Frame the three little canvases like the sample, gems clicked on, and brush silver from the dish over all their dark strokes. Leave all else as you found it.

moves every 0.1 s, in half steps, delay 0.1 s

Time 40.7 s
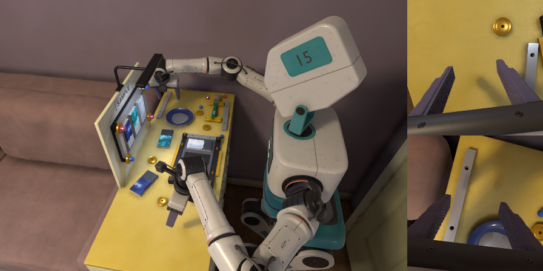C544 R456706534506589544599500487085e526650499 L475703366475597507528500596075e523646293

R489520518506510500500
hold
R498500501
hold
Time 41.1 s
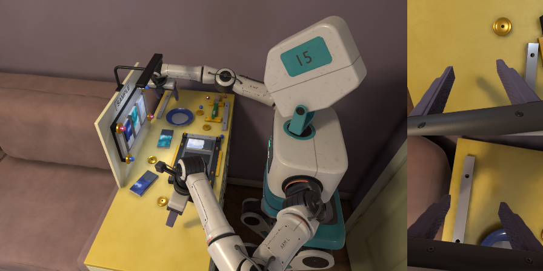C544 R455709537508588546598500483085e523655493 L475703366475597507528500596075e523646293

hold
hold
R500526500
R500548500
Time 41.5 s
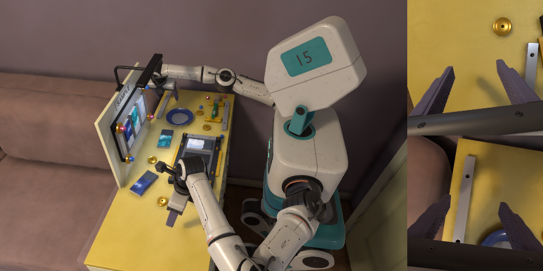C544 R454711537508588546599500483085e523656494 L475703366475597507528500596075e523646293

R500544500
R498526501
R500512500
hold
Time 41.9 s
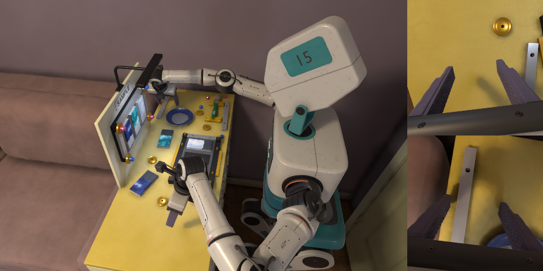C544 R454718537508588546599500483085e523658496 L475703366475597507528500596075e523646293

hold
hold
R500500500500502500460
R500500500500502500460
R499500498500500500460
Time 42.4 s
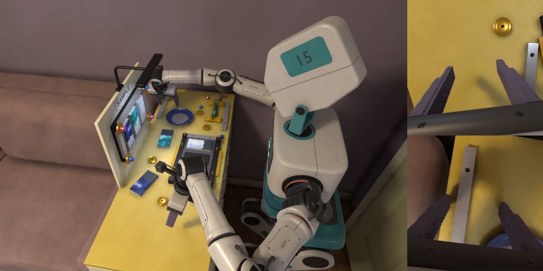C544 R454718537508588546598500482085e523658496 L475703366475597507528500596075e523646293

hold
R500500500500500500460
R500500500500500500460
R500500500500500500460
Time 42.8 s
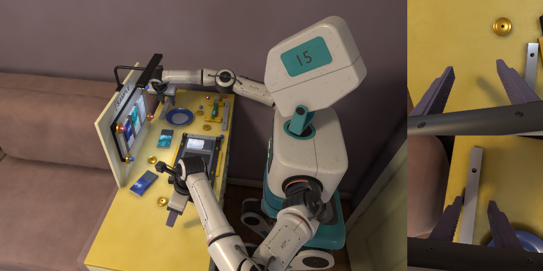C544 R454718537508588546598500482045e523658496 L475703366475597507528500596075e523646293

R500500500500500500460
R500500500500500500465
hold
hold
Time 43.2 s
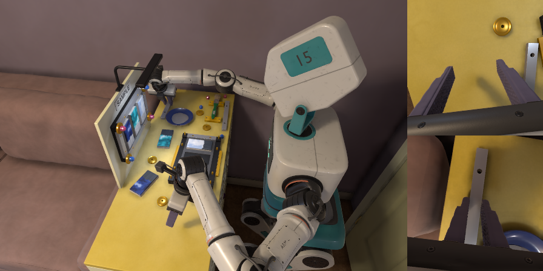C544 R454718537508588546598500482021e523658496 L475703366475597507528500596075e523646293

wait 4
R500480500
R501458498
R514448485
R529448473
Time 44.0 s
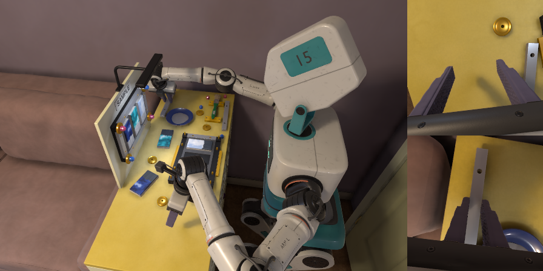C544 R455711535508588547598500482021e525653497 L475703366475597507528500596075e523646293

R544456460e543430546
R556470442
R565484429498500499500
R567494422
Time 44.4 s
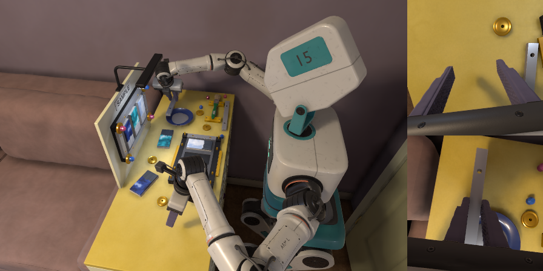C544 R467703523507588547599501483021e535639507 L475703366475597507528500596075e523646293

R566500418
R562502413
R557502410
R549502406498500499500
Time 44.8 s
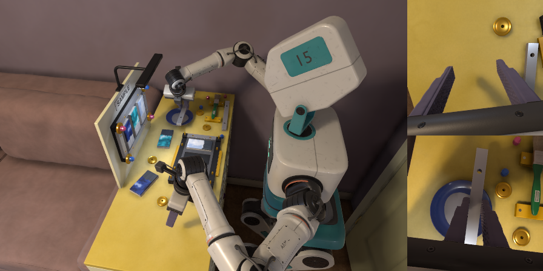C544 R480703504507588547599501483021e540633509 L475703366475597507528500596075e523646293

R542502402e494480473
R533500401e486482458
R524500397498502499500e479488450
R511502397e472494441
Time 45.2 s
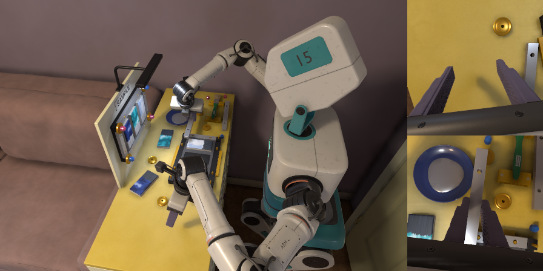C544 R488703482508589546598501483021e537630501 L475703366475597507528500596075e523646293

R499502396498500499500
R484502396
R471500402498500501500
R458500406
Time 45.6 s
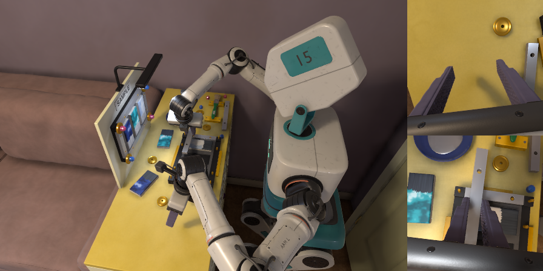C544 R484703459508589545598500482021e529631483 L475703366475597507528500596075e523646293

R452506416
R452520431499498502500
R461528453
R480528481
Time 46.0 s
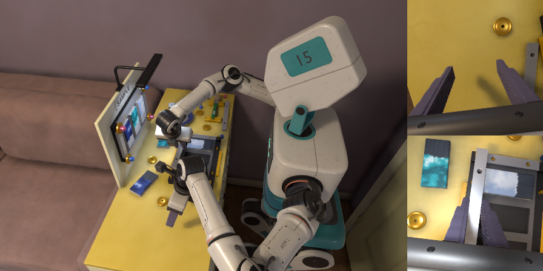C544 R474707444508589544598500482021e523639466 L475703366475597507528500596075e523646293

R493522498
hold
hold
hold
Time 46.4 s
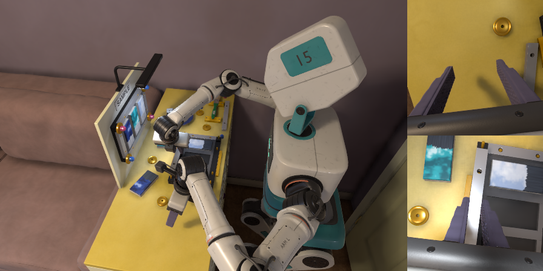C544 R474710444507589544599500483021e523641465 L475703366475597507528500596075e523646293

R500506500
R501514502
R501514504
R501510504502500499500
R501512502504500499500
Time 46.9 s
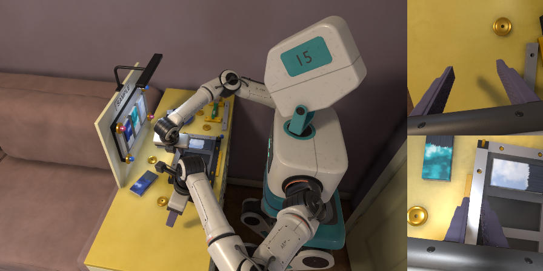C544 R474712444507589544599500483021e522642466 L475703366475597507528500596075e523646293

R500518500504500499500
hold
R500504500
hold
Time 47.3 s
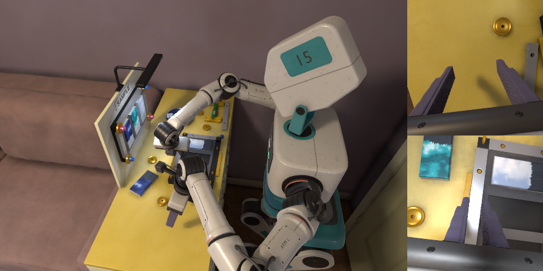C544 R474715444508588546599500483021e522643465 L475703366475597507528500596075e523646293

hold
R500500500500500500521
hold
hold
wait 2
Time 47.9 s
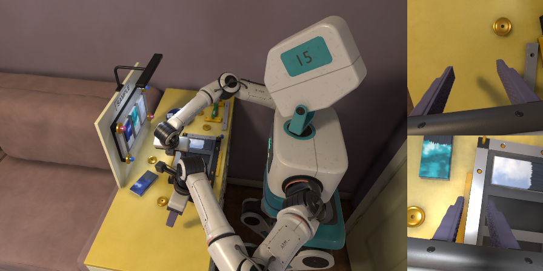C544 R474715444508588546599500483042e522643465 L475703366475597507528500596075e523646293

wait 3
R500482500 L482500503500490500500
R504462505 L464500504500480500500
R520454525e517458530 L452500506499474498500e474480533
R538456549 L445500506499470498500e472478540
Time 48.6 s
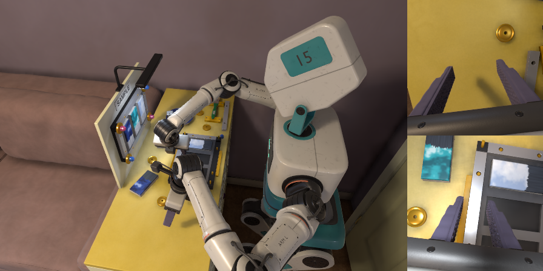C544 R475709445508588546599500483042e524638467 L470703367475597505518500598075e519643298

R554472570498500501500 L452498506500472500500
R564492581498498499500 L466502504500480500500
R569500586498498499500 L482500503500490500500
R569500586498500499500 L494500502499496502500
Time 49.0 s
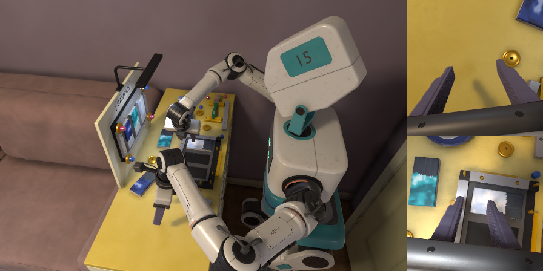C544 R487705461506589545599501484042e532630490 L461703368476597500500500600075e515641304

R567500587498500499500
R567502587498500499500e563488592
R568502588498500499500e570492588
R568500588
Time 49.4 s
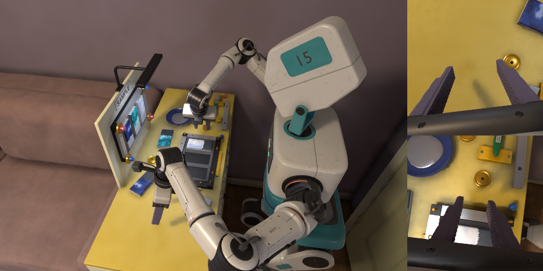C544 R501705478506590543599501485042e542627506 L460703368475597499499500600075e515641304

R568500588499500498500
R567500587498500499500
R568500588
R565504585499500498500e591538567
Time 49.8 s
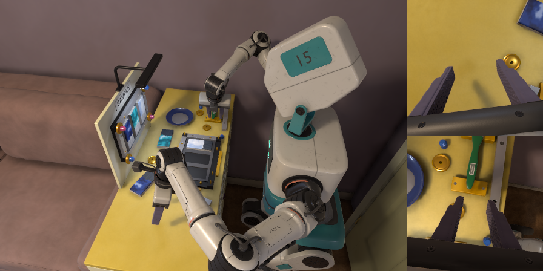C544 R518705499505591541599501486042e566632529 L460703368475597499499500600075e515641304

R551518566e570536548
R533528542499500498500
R515520523 L499500498
R504506507502500499500
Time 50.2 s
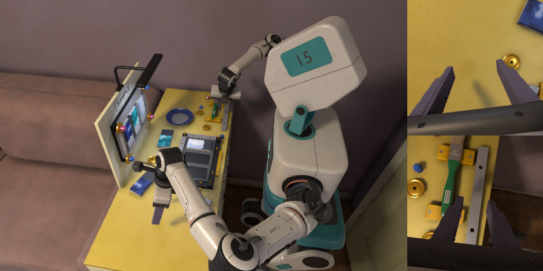C544 R528709511505592539599500486042e578640537 L461703368475597499499500600075e515641304

hold
hold
R500526500
R500550500
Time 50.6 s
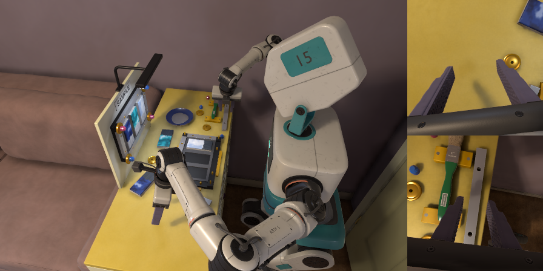C544 R528710512505591540599501486042e577640537 L461703368475597499499500600075e515641304

R500544500
R500526500
hold
R500502500
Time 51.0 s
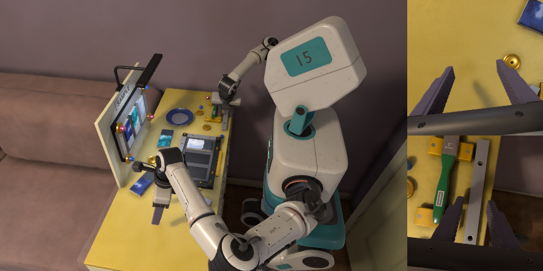C544 R528718512506591540599500486042e576642538 L461703368475597499499500600075e515641304

hold
hold
R500500500500500500460
R500500500500500500460
R500500500500500500460
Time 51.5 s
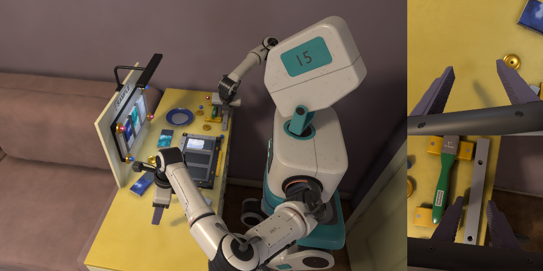C544 R528718512505591540599500486029e576642538 L461703368475597499499500600075e515641304

R500500500500500500471
hold
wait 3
R500478500
R499456496
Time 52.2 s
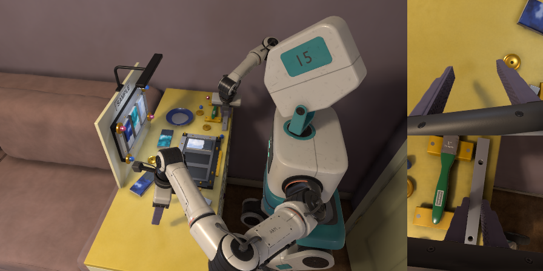C544 R528718512506591540599500486021e576642538 L461703368475597499499500600075e515641304

R496442480e497466484
R492438459e479452471
R486456431500502500500e457448459
R483480413e439450447
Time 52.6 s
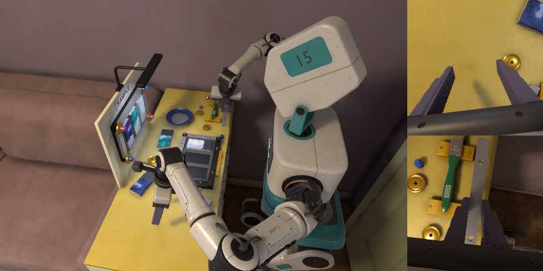C544 R526704502505591540599501485021e571633532 L461703368475597499499500600075e515641304

R481494406498502499500e430458439
R481500401e431466435
R479502402e435472429
R479502402e441476426
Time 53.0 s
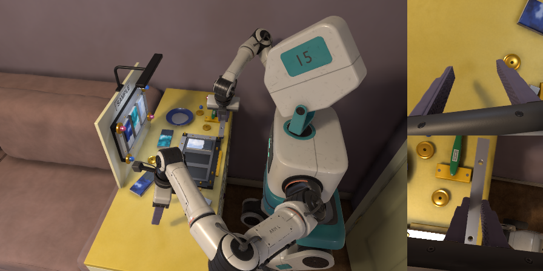C544 R522703481506591540599500485021e555624516 L461703368475597499499501600075e515641304

R481500401496502501500e444482425
R481500401e448486424
R479502402e452492420
R480502404e457496417
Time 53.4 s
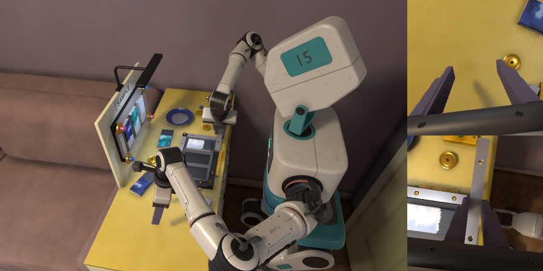C544 R517704459507592539599500484021e543621498 L461703368475597499499501600075e515641304

R480500404e463500417
R481502406496502501500e467504418
R483514415
R487524433
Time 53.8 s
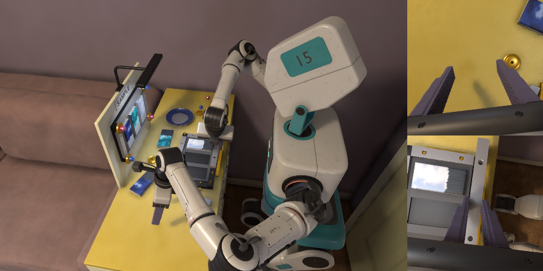C544 R513705439507592538598500482021e535622480 L461703368475597499499500600075e515641304

R491528463
R497526488
R500516500
hold
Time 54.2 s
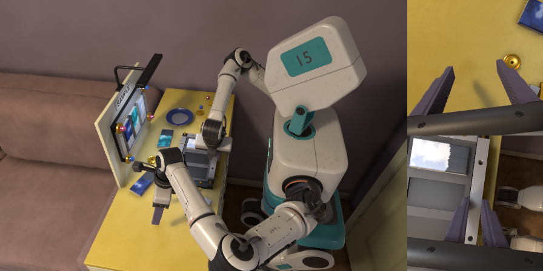C544 R512710434506592538598500483021e532625475 L461703368475597499499500600075e515641304

hold
R501506502
R499512502
R499512502
R501510502502500499500
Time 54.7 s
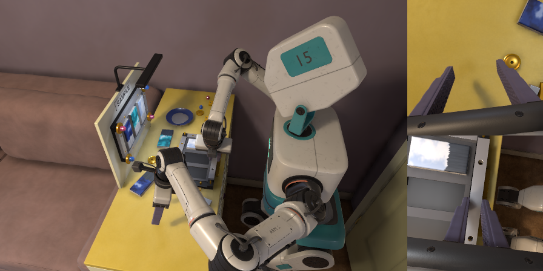C544 R511712434506592538598500483021e532626476 L461703368475597499499500600075e515641304

R501514502504500499500
R500518500504500501500
R500512500
R500504500502500499500
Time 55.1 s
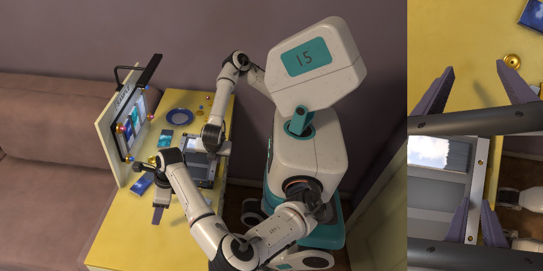C544 R512715434506592540598501483021e530627474 L460703368475597499499500600075e515641304

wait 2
R501500502500500500540
R501500502500500500540
R500500500500500500540
R500500500500500500540
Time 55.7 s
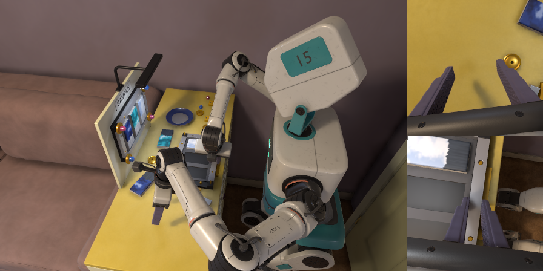C544 R511715434507591540598500483021e530627473 L461703368475597499499500600075e515641304

R500500500500500500540
R500500500500500500540
R500500500500500500526
hold
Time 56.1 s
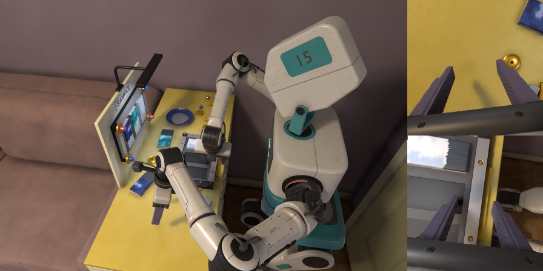C544 R511715434507591540598500483061e530627473 L461703368475597499499500600075e515641304

hold
hold
hold
hold
